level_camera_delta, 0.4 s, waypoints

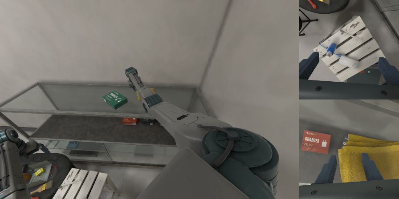R -108 537 830, 16 92 35, 95 -24 22, 46. L -624 626 251, 0 100 0, 75 0 67, 110. Camera 1617, 0 62 78, 100 0 0

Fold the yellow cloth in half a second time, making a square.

R500527501507499488500 L500500500500500500500
